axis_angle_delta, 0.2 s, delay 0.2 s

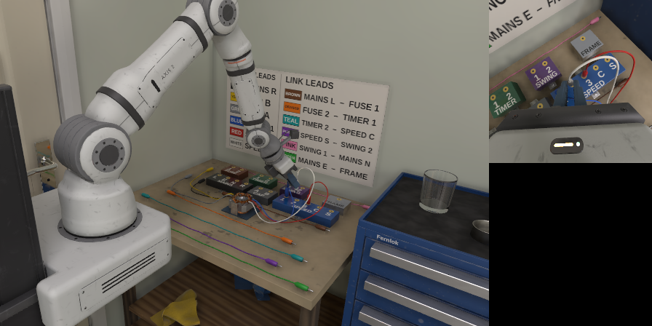R 670 -139 92, 52 -31 -79, -52 -85 -1, 11. Base. Camera -376 -642 602, 78 52 -36, 56 -82 3

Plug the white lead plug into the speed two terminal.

position: -0.1 -0.1 -1.1; rotation: 0.39 0.92 0.00 2.1; gripper: 0.0
base: 0.0 0.0 0.0
